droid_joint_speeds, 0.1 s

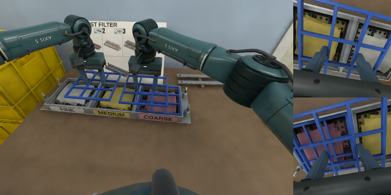R joints 88 -6 -82 48 -97 94 -126, 549 56 112, 0 0 -100, 1 100 0, 62. L joints 95 41 -94 75 -86 90 -147, 555 263 115, -1 -1 -100, 2 100 -1, 62. Torso joints 271. Base. Head 6 43. Camera 112 8 465, 73 7 -68, 10 -100 0

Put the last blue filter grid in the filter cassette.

[0.00, 0.00, 0.00, -0.02, 0.00, 0.00, -0.02, 0.55, 0.00, -0.02, 0.00, -0.02, 0.00, 0.00, 0.00, 0.55, 0.000, 0.015, 0.138, 0.00, 0.00, 0.00]
